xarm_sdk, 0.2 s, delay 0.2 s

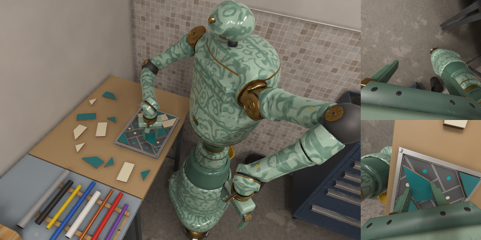R 340 -99 860, 0 0 -100, 97 -23 0, 49. L 212 441 997, 0 0 -100, -1 -100 0, 110. Base. Camera 599 713 1808, -33 -64 -69, -92 39 8
right.set_servo_cartesian([339.7, -98.6, 860.4, 179.9, 0.1, 76.4])
right.set_gripper_position(381)
left.set_servo_cartesian([212.4, 441.2, 996.9, 179.9, -0.1, -0.3])
left.set_gripper_position(850)
base.move(0.0, 0.0, 0.0)

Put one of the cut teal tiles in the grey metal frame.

right.set_servo_cartesian([367.1, -72.2, 850.2, 179.9, 0.0, 91.5])
right.set_gripper_position(304)
left.set_servo_cartesian([212.3, 441.0, 996.9, 179.9, -0.1, -0.3])
